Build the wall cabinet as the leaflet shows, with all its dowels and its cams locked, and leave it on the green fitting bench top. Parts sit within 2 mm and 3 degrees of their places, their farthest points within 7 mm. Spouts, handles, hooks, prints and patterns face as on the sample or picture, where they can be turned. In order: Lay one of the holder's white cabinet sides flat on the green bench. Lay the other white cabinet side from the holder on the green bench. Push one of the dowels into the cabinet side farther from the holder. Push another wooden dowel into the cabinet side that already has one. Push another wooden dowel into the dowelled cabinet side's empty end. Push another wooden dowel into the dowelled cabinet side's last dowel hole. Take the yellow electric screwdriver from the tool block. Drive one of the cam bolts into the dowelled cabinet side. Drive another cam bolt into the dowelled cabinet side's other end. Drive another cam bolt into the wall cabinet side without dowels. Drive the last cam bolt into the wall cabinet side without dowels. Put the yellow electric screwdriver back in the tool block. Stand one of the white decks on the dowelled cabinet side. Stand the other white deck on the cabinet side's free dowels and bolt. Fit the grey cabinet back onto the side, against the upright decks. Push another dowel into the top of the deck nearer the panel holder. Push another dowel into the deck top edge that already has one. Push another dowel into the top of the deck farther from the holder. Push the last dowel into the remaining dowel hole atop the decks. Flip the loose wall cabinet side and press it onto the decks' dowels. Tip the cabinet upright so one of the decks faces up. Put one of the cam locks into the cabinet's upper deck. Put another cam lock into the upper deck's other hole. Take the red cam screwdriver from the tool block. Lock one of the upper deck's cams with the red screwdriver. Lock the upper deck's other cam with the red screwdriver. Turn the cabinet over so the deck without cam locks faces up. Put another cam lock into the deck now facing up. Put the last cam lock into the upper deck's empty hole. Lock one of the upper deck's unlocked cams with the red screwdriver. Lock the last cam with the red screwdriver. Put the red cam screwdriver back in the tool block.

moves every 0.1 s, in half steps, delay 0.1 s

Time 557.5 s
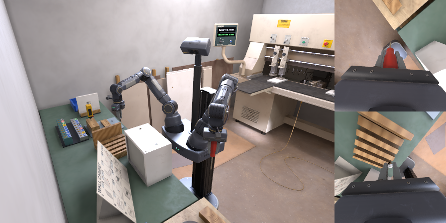C525 R412672586500600500537500593013e456605651 L558655456500600500402500519027e589586527

R568464436497540499500e511478469
R567466437498540501500e509482469
R564470441500538500500e503486467
R563474442499538498500e499490465
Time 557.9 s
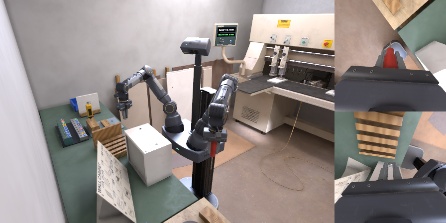C525 R425666574500600500559500581013e458600644 L558655456500600500402500519027e589586527

R561476443499540498500e499490465
R559480447500538500500e498492463
R557482448500538500500e498494463
R556484451500540500500e497496464
